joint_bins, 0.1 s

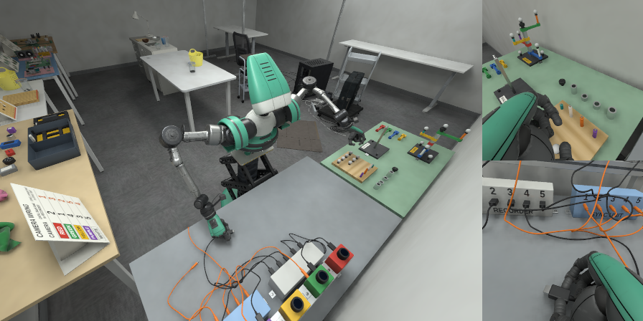R joints 51 115 -88 121 -134 -3 -99, 358 -435 800, 19 46 -87, 92 -39 0, 6, tips 18 32 107, 18 60 108, 7 45 63, -10 43 56, -22 42 51. L joints 60 117 -54 131 -120 55 -69, 440 470 990, 44 -20 -88, -42 -91 0, 14, tips 17 -27 107, 17 -68 108, 6 -43 74, -10 -40 66, -21 -39 59. Torso joints 211. Base. Camera 773 -707 1748, -58 46 -68, 61 79 2

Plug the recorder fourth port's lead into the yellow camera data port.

155 130 114 138 107 153 154 0 127 129 127 128 127 127 128 128 128 128 128 128 128 128 128 128 128 128 128 128 128 128 36 128 128 128 128 128 128 128 128 128 128 128 128 128 128 128 128 128 128 128
